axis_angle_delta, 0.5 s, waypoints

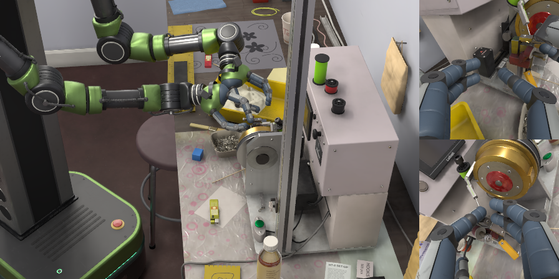R 623 243 160, 98 -3 -19, -15 -77 -62, 4, tips 0 -12 147, 12 9 147, -12 9 146. L 598 344 149, 95 -17 -27, -24 -94 -25, 24, tips 0 21 146, 12 -20 147, -12 -20 146. Camera 1482 -895 1362, -49 57 -66, 76 65 -1

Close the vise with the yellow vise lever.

right position: 0.2 -0.4 0.4; rotation: -0.37 -0.87 -0.33 0.1; gripper: 0.3; thumb: 0.0 0.2 -0.1; index: 0.0 0.0 0.0; middle: 0.0 0.1 0.0
left position: 0.0 0.0 0.0; rotation: -0.86 0.47 -0.18 0.1; gripper: 2.4; thumb: 0.0 0.1 0.0; index: 0.0 0.0 0.0; middle: 0.0 0.0 0.0
